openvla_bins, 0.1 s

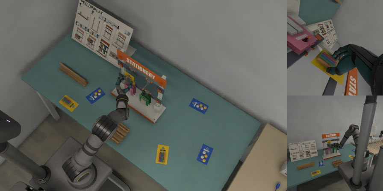R -87 -83 1632, 59 -68 44, -80 -55 23, 35, tips 12 15 104, 20 63 105, 5 63 105. Base. Camera 2453, 4 -43 -90

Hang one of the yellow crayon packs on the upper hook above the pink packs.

129 127 131 128 128 128 63 128 128 128 128 128 128 128 128 128 128 128 128
